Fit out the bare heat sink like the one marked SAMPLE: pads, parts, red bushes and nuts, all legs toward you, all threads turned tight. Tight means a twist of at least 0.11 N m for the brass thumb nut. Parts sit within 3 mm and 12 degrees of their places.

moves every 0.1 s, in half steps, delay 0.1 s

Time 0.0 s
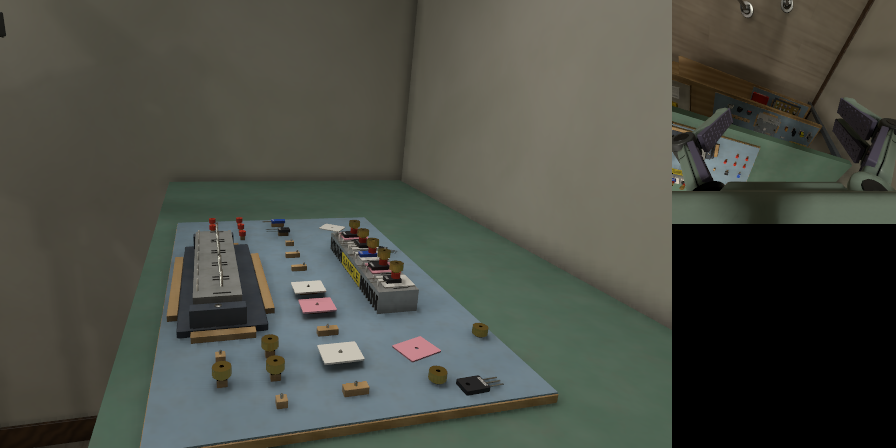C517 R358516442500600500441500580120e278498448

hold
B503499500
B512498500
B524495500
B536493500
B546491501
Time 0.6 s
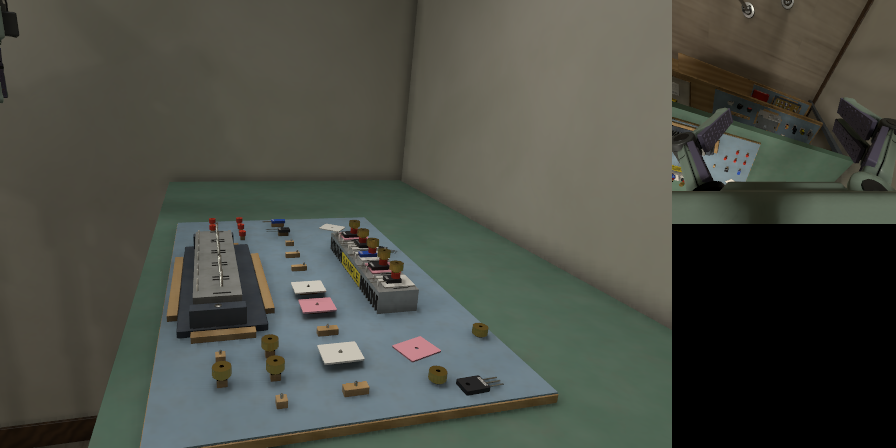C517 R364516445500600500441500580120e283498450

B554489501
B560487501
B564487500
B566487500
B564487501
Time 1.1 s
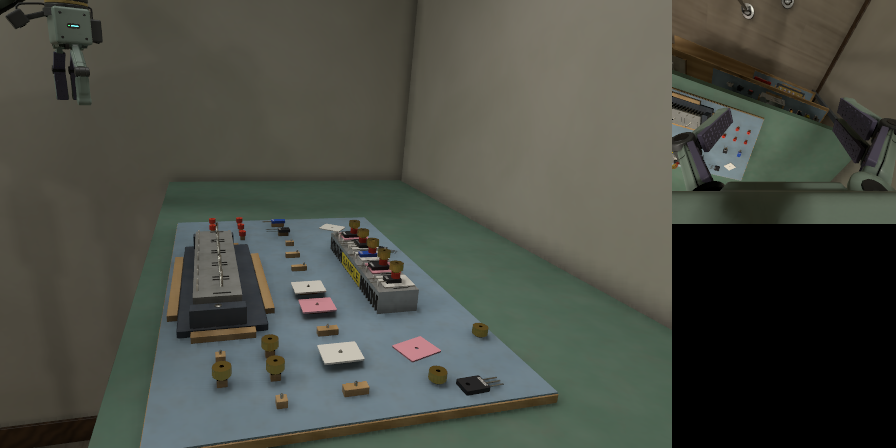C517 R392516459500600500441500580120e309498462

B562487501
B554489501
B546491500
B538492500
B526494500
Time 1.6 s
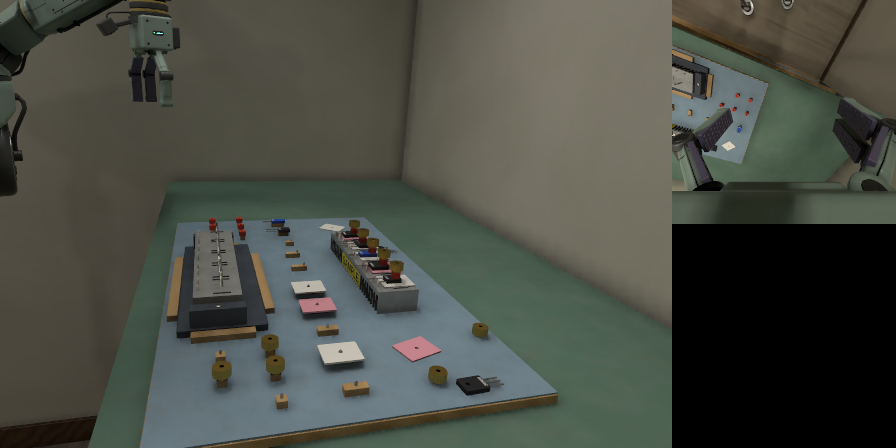C517 R419516472500600500440500580120e338498476

B515497500
hold
hold
hold
hold
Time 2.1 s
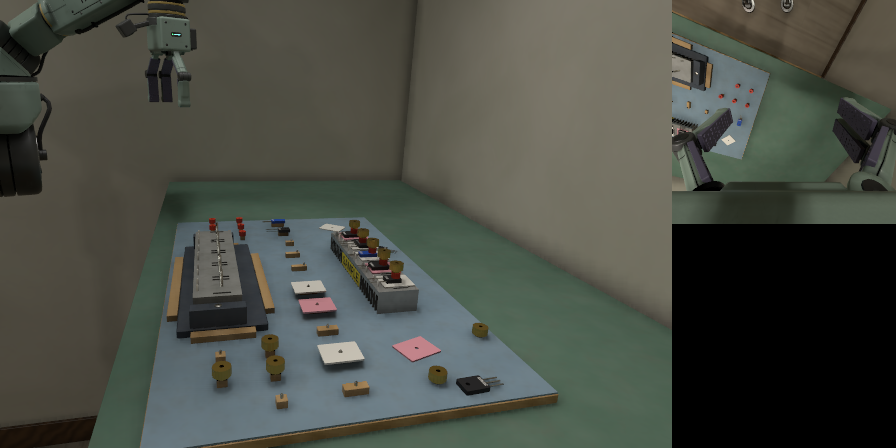C517 R424516474500600500440500580120e345498479

hold
hold
R507500492500502500460e501488494
R515500483500502500460e504478492
R529500466500504500460e517474496
R541500452500506500460e532474505
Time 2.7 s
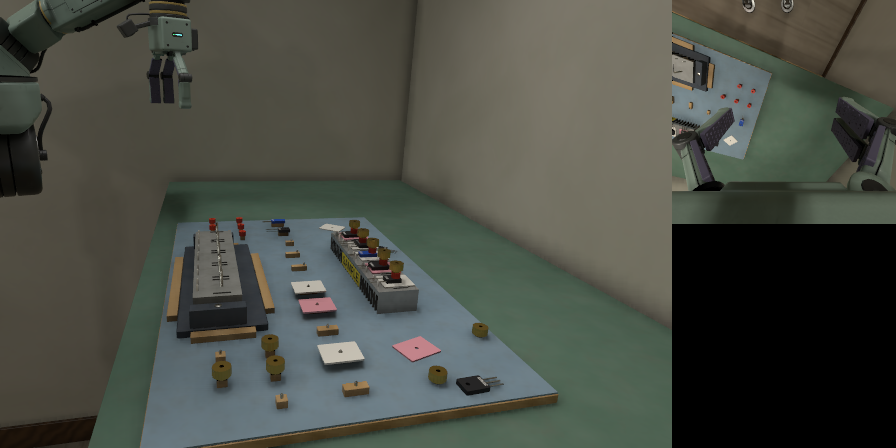C517 R425516472500600500441500581115e345495478

R552500440500508500460e547474511
R557500433500510500460e561480518
R558500432499510498461e567478515
R558500432499510498500e565470507
R560500431499510498500e566464498
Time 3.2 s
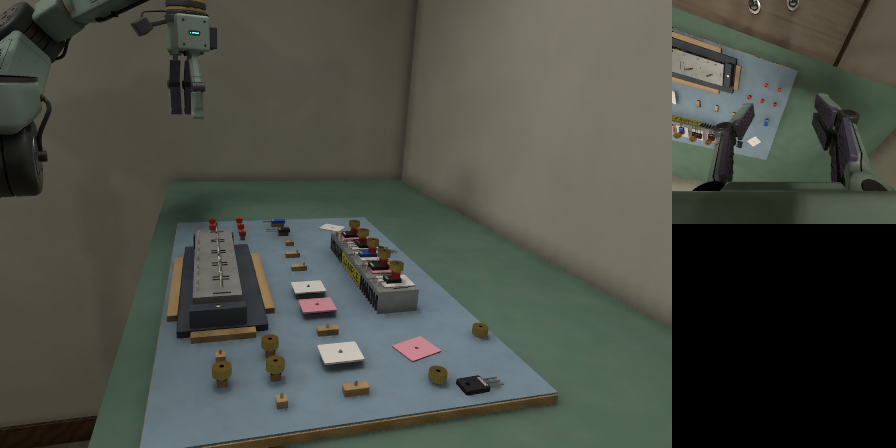C517 R439516457500600501447499585071e358489481

R559502429500510500500e580480507
R558506432500508500500e589496515
R560514434499508498500e598508519
R558528432497510500500e598514516
R557540431497510500500e601522513
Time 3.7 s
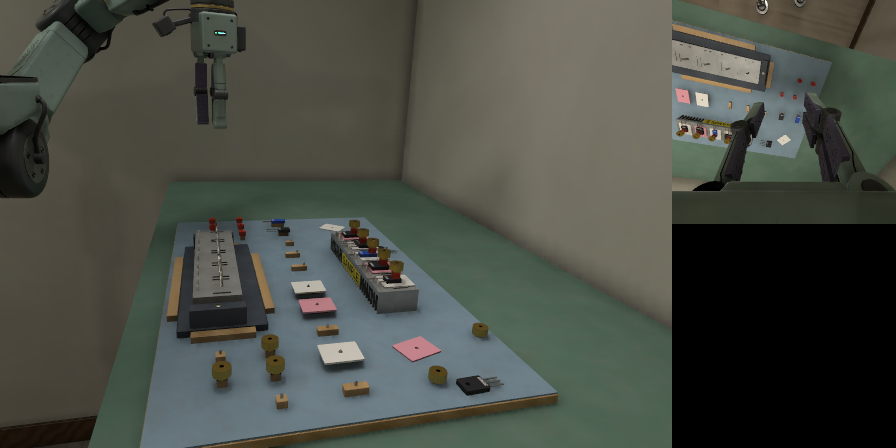C517 R454517438500600501455499589050e381484482

R560554431499510498500e604528508
R558562432499508498500e593520497
R557566433500508500500e596526492
R557564433502510499500e602536489
R560566431499510498500
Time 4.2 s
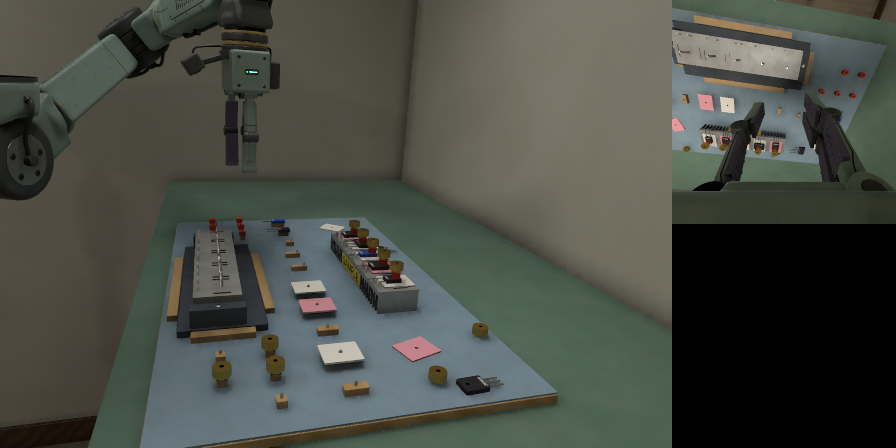C517 R469531419499600500462499593050e408489482

R558566432499510498500
R558566432499508498500
R558564435499508498500e586536466
R555556440499508498500e584552468
R547548447500508497500e570546469
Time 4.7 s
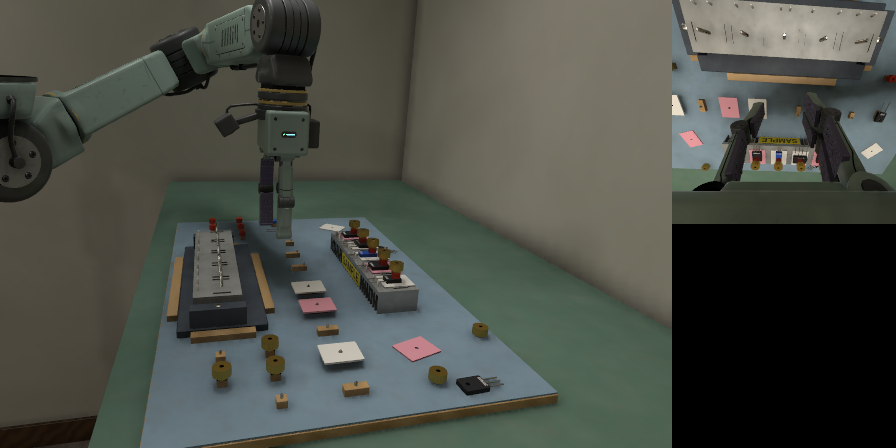C517 R484549401499600500471499596050e433497474

R534534459500506497500e545524473
R522520477499504498500
R511510491
R504506499
hold
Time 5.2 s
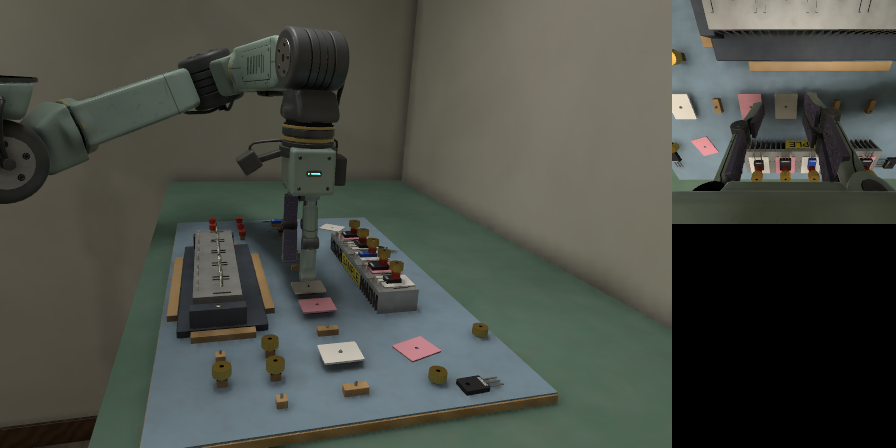C517 R492557391499600500475500597050e444504467

hold
hold
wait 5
R505506503500500500492
R509512508500498500500
R509514508
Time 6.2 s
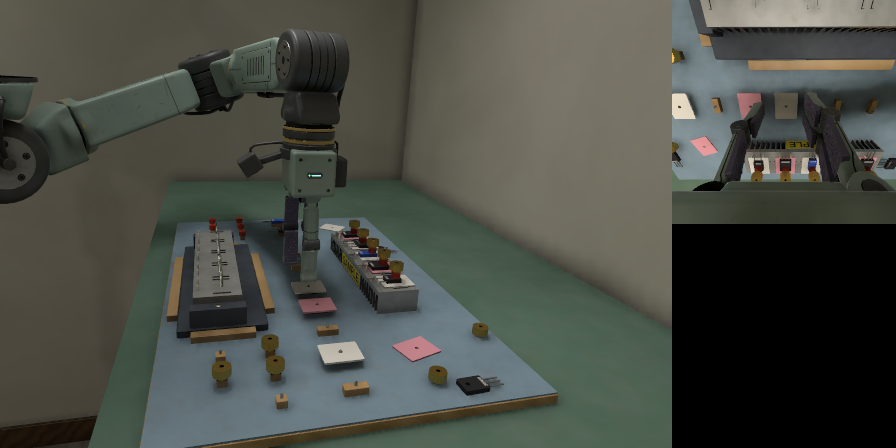C517 R493558392500600500475500597050e444504468

R505514503
R503516500
R500518500
R500516500
R500514500
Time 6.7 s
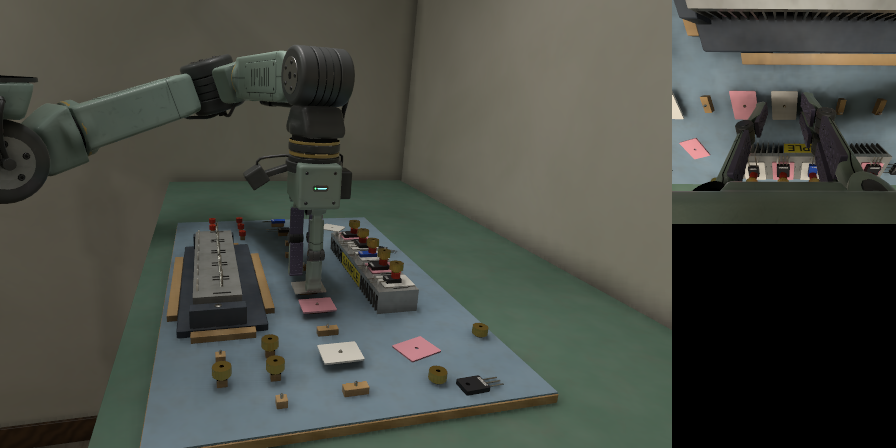C517 R494562393500600500474500597042e445506468

hold
R500504500
R500502500500500500487
hold
hold
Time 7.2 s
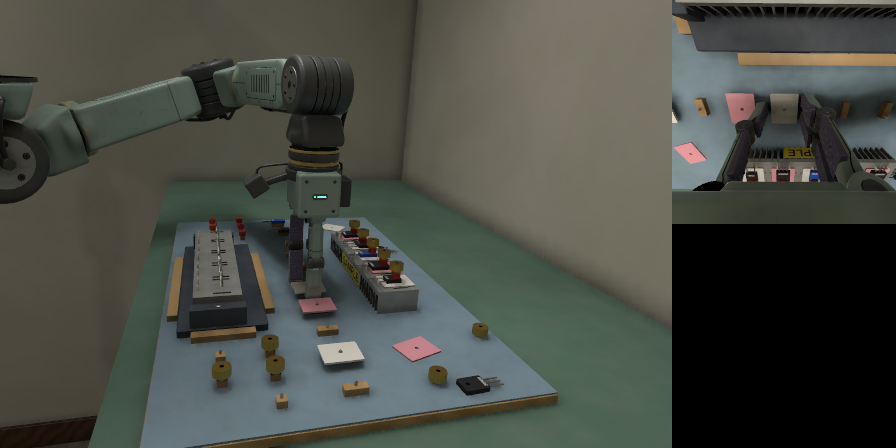C517 R494564393500600500474500597042e445507468

hold
hold
hold
R500498500500500500495
R500488500
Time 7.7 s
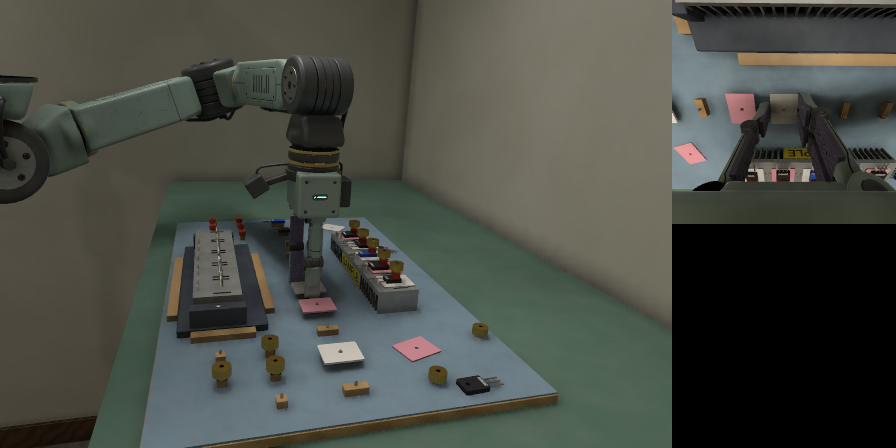C517 R494564393500600500474500597034e445507468

R497478500
R488462502
R477448503
R455438505
R435442506
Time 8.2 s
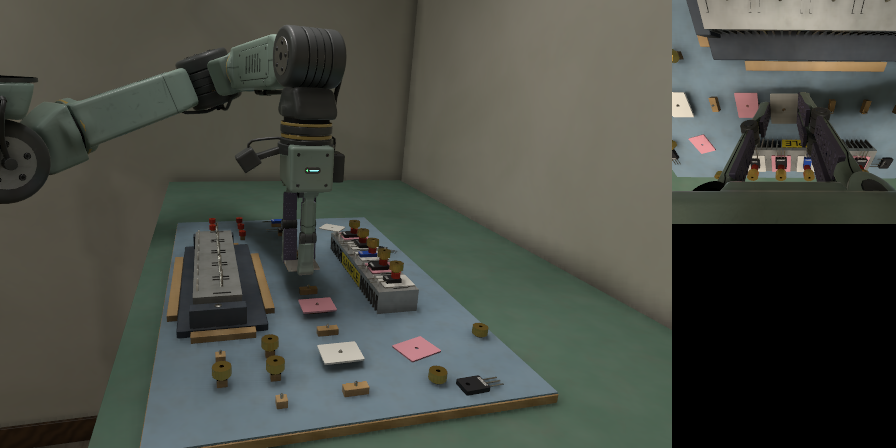C517 R491555393500600500474500597034e443503469

R419454509
R412472509
R414492508
R425506506
R447514504
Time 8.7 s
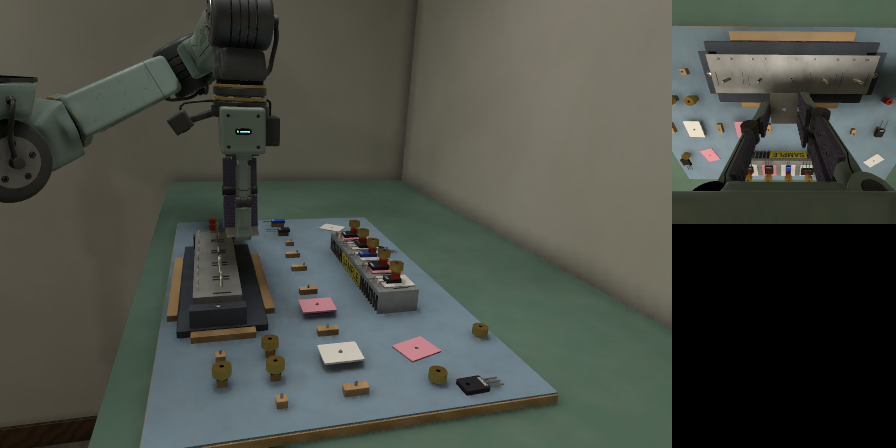C517 R469547395501600500474500597034e431498476

R467514504
R486512501
R496508501
hold
hold
